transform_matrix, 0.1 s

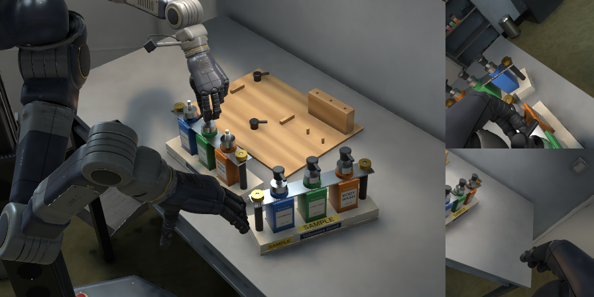R 270 -521 384, 0 0 -100, 98 20 0, 96, tips 15 -12 123, 21 106 124, 4 106 125, -13 107 122, -28 104 102. L 364 53 187, 0 0 -100, -26 97 0, 13, tips 18 -34 124, 24 -63 125, 6 -62 124, -10 -41 58, -21 -40 52. Base. Camera 212 -1287 1160, 10 77 -63, 98 -19 -7
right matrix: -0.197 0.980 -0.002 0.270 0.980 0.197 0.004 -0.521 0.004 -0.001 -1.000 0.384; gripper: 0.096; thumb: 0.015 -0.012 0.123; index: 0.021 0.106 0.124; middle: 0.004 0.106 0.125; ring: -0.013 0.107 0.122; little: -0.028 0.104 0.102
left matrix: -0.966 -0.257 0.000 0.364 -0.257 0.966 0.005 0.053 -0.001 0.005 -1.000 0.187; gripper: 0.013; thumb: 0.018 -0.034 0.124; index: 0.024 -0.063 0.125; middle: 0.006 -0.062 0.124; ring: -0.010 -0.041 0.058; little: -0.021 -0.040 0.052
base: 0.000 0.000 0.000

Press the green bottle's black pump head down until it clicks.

right matrix: -0.197 0.980 -0.002 0.271 0.980 0.197 0.004 -0.521 0.004 -0.001 -1.000 0.384
left matrix: -0.975 -0.223 -0.001 0.364 -0.223 0.975 0.005 0.052 0.000 0.006 -1.000 0.186; gripper: 0.000; thumb: 0.016 -0.059 0.113; index: 0.022 -0.050 0.121; middle: 0.006 -0.052 0.120; ring: -0.010 -0.042 0.057; little: -0.021 -0.041 0.052
